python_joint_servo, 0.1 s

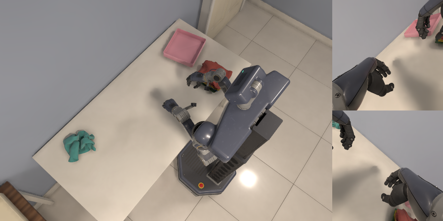R joints 23 -8 -22 131 13 -81 -13, 391 -141 207, 11 12 -99, 96 25 14, 26, tips 15 26 124, 21 67 126, 4 68 125, -12 68 122, -28 70 109. L joints 40 -11 -55 130 -2 -78 -4, 384 74 209, 11 -12 -99, -95 27 -14, 26, tips 15 -26 124, 21 -68 125, 4 -67 125, -13 -68 122, -28 -70 109. Torso joints 667. Base. Camera -29 656 1747, 25 -32 -91, -75 -66 2
right.servo_j([0.402, -0.132, -0.382, 2.278, 0.235, -1.417, -0.222])
right.gripper.move(0.026)
right.move_thumb(0.015, 0.026, 0.124)
right.move_index(0.021, 0.067, 0.126)
right.move_middle(0.004, 0.068, 0.125)
right.move_ring(-0.012, 0.068, 0.122)
right.move_little(-0.028, 0.070, 0.109)
left.servo_j([0.695, -0.191, -0.963, 2.266, -0.030, -1.370, -0.064])
left.gripper.move(0.026)
left.move_thumb(0.015, -0.026, 0.124)
left.move_index(0.021, -0.068, 0.125)
left.move_middle(0.004, -0.067, 0.125)
left.move_ring(-0.013, -0.068, 0.122)
left.move_little(-0.028, -0.070, 0.109)
torso.move(0.667)
base.move(0.000, 0.000, 0.000)

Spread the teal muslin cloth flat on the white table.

right.servo_j([0.401, -0.131, -0.382, 2.277, 0.233, -1.417, -0.222])
right.gripper.move(0.027)
right.move_index(0.021, 0.068, 0.125)
right.move_little(-0.027, 0.069, 0.110)
left.servo_j([0.695, -0.190, -0.963, 2.266, -0.029, -1.370, -0.063])
left.move_ring(-0.013, -0.067, 0.122)
base.move(0.005, 0.064, -0.002)
